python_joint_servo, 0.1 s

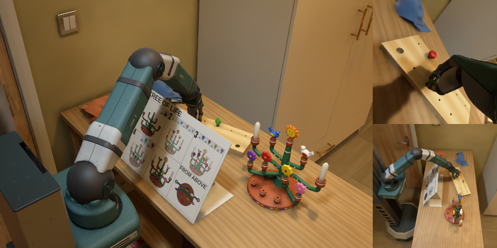R joints -24 51 85 13 -7, 654 271 60, -6 -10 -99, 87 48 -10, 6, tips 16 36 123, 21 57 125, 4 57 125. Torso joints 638. Base. Camera -211 -673 1015, 52 60 -60, 76 -65 1
arm.servo_j([-0.410, 0.890, 1.478, 0.227, -0.118])
arm.gripper.move(0.006)
arm.move_thumb(0.016, 0.036, 0.123)
arm.move_index(0.021, 0.057, 0.125)
arm.move_middle(0.004, 0.057, 0.125)
torso.move(0.638)
base.move(0.000, 0.000, 0.000)

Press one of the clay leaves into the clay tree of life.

arm.servo_j([-0.408, 0.881, 1.480, 0.235, -0.120])
arm.gripper.move(0.000)
arm.move_thumb(0.017, 0.049, 0.119)
arm.move_index(0.020, 0.049, 0.122)
arm.move_middle(0.004, 0.053, 0.123)
